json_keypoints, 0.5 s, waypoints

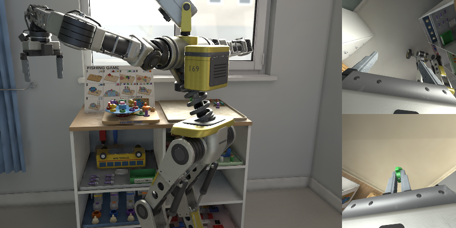R 297 -427 862, 0 -1 -100, -99 -15 0, 11. L 309 465 1060, 0 0 -100, 0 -100 0, 110. Base. Camera -706 1015 1197, 61 -76 -24, -78 -63 1
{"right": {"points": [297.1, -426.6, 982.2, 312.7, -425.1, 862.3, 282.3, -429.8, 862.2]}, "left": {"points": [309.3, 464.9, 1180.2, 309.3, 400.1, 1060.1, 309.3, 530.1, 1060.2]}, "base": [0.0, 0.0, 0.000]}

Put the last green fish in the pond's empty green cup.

{"right": {"points": [354.5, -284.5, 1007.7, 360.4, -275.8, 887.8, 348.8, -292.1, 887.7]}, "left": {"points": [309.5, 465.1, 1180.1, 309.5, 400.1, 1060.1, 309.5, 530.1, 1060.1]}, "base": [-0.2, -0.1, 0.000]}
